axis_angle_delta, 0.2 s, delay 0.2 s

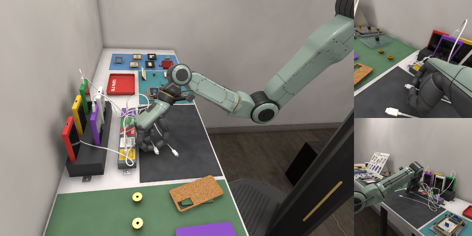R 425 472 19, -34 15 -93, 46 89 -3, 0, tips 22 42 129, 24 68 131, 8 53 80, -13 50 71. Base. Camera 107 832 532, 44 -66 -61, -79 -61 9

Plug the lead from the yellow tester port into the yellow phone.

position: -4.0 2.2 1.1; rotation: 0.49 0.75 -0.44 1.7; gripper: 0.0; thumb: 0.0 0.4 -0.2; index: 0.0 -0.3 -0.2; middle: 0.0 0.0 -0.1; ring: 0.0 0.1 -0.1
base: 0.0 0.0 0.0
